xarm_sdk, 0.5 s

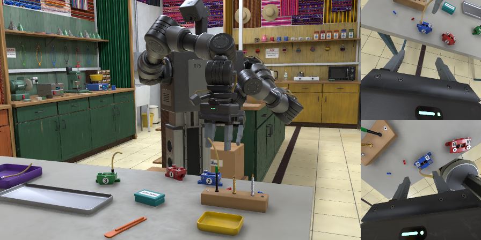R 661 -257 116, 4 -5 -100, -92 -38 -1, 58. L 527 -156 93, 56 -50 -66, -67 -74 0, 80. Camera 1556 -756 347, -91 39 -15, 40 92 -2
right.set_servo_cartesian([661.3, -257.3, 115.6, -179.3, -3.7, -67.4])
right.set_gripper_position(451)
left.set_servo_cartesian([526.8, -156.0, 92.9, -179.8, -48.9, -42.2])
left.set_gripper_position(621)

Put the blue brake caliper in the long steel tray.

right.set_servo_cartesian([645.8, -255.1, 112.5, -179.0, -16.7, -54.4])
right.set_gripper_position(601)
left.set_servo_cartesian([526.1, -156.0, 93.0, -180.0, -48.5, -42.2])
